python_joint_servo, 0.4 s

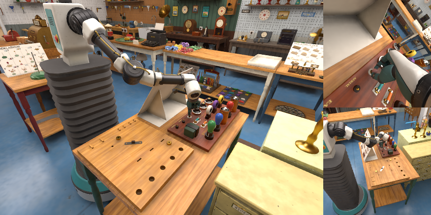R joints 16 48 56 76 -64 -64, 411 -568 37, -4 -4 -100, 87 49 -5, 5, tips 17 31 125, 16 58 126, 7 45 69, -10 42 62, -21 40 56. Torso joints 445. Base. Camera -309 -1099 597, 57 64 -51, 75 -66 1
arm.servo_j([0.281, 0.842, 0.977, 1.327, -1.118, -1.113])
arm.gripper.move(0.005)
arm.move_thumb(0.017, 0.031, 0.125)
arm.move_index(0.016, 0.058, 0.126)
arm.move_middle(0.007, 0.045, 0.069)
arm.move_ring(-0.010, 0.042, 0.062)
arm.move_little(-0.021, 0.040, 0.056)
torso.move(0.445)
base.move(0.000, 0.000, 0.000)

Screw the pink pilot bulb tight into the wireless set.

arm.servo_j([0.280, 0.842, 0.978, 1.326, -1.117, -1.112])
arm.gripper.move(0.011)
arm.move_thumb(0.014, 0.028, 0.124)
arm.move_index(0.020, 0.063, 0.126)
